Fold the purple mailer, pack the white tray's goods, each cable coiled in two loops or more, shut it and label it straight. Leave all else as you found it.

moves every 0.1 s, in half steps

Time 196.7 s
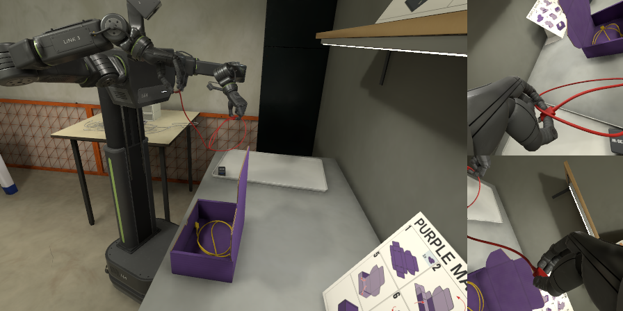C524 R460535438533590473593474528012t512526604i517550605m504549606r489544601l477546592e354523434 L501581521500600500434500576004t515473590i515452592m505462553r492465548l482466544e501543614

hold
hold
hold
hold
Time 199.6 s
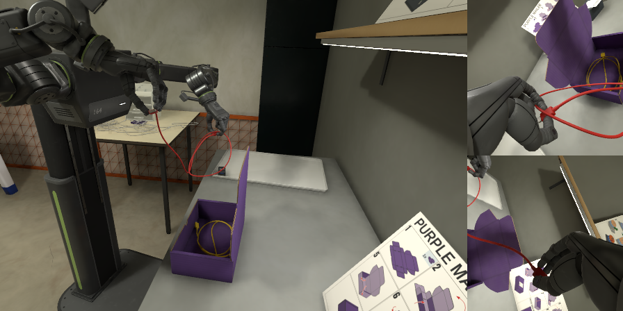C524 R459535380538590480586474545012t512526604i517550605m504549606r489544602l477546592e355523359 L484581469500600500421500562004t515473590i515452592m505462553r492465548l482466544e468543562

B509436522
B509438522
B509441521
B508444520
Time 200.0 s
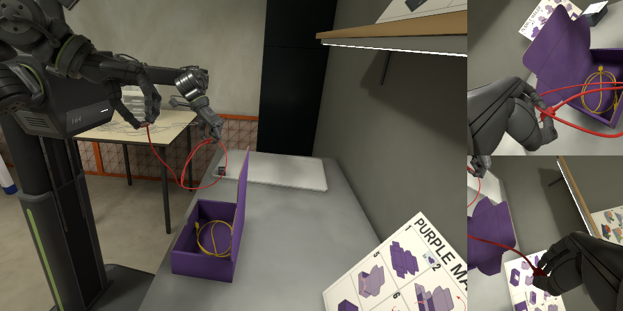C524 R462535359539590482582474550012t512526604i517550605m504549606r489544602l477546592e360523331 L481581450500600500417500556004t515473590i515452592m505462553r492465548l482466544e458543542

B507447518
B506452516
B506457515
B505463513
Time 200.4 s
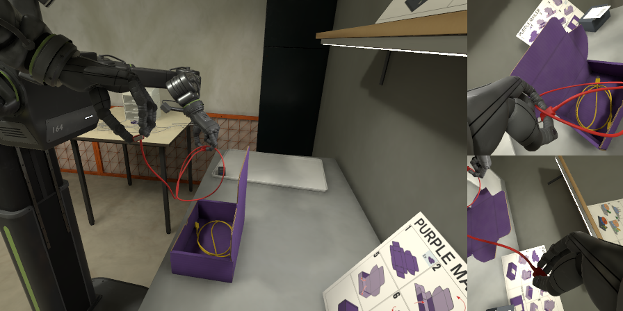C524 R464535344540590484580474554012t512526604i517550605m504549606r489544602l477546592e364523310 L479581435500600500415500552004t515473590i515452592m505462553r492465548l482466544e452543525

B504468511
B503474509
B503481507
B502488504
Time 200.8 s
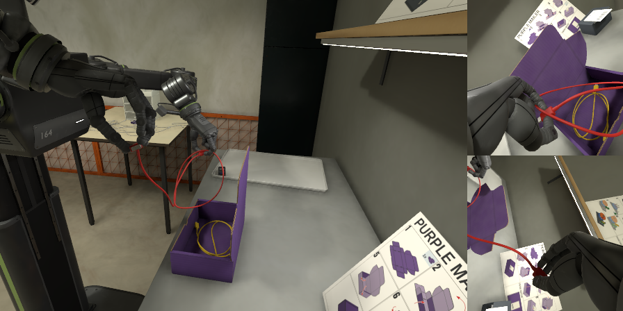C524 R466535336540590485578474556012t512526604i517550605m504549606r489544602l477546592e367523298 L478581428500600500413500550004t515473590i515452592m505462553r492465548l482466544e448543516

hold
hold
hold
hold
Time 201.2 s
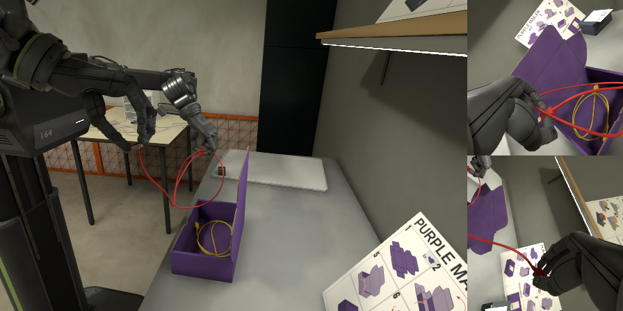C524 R466535337540590485578474557012t512526604i517550605m504549606r489544602l477546592e367523297 L478581428500600500413500550004t515473590i515452592m505462553r492465548l482466544e448543515

hold
hold
hold
hold
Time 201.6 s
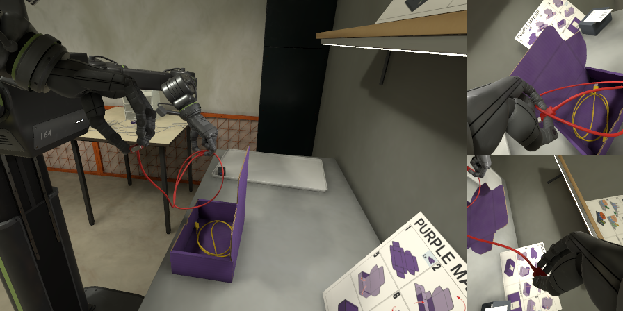C524 R466535336540590485578474556012t512526604i517550605m504549606r489544602l477546592e367523297 L478581427500600500413500550004t515473590i515452592m505462553r492465548l482466544e448543515

hold
R514486521496496496500 L508524503500494500500e502498498
R531474538492490493500 L518548499500488500500e507490492
R546464552489488491500 L524568498500484500500e509494487
